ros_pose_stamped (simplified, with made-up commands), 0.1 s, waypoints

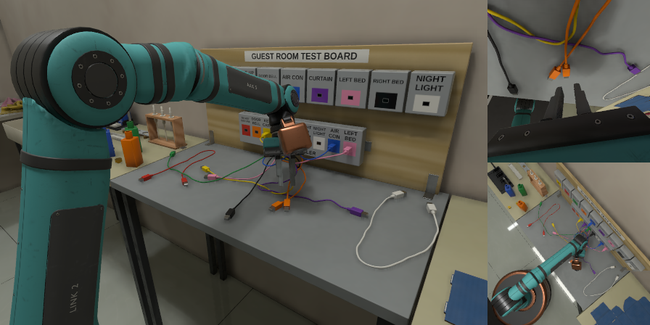R 675 170 73, -25 -43 -87, 86 -51 0, 21. Camera 208 -393 446, 47 79 -39, 85 -53 -5
pose: {position: {x: 0.6745, y: 0.1697, z: 0.0734}, orientation: {x: 0.840, y: 0.478, z: -0.224, w: 0.128}}
gripper: {position: 0.0208}

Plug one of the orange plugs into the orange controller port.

pose: {position: {x: 0.6690, y: 0.1625, z: 0.0612}, orientation: {x: 0.865, y: 0.452, z: -0.193, w: 0.102}}
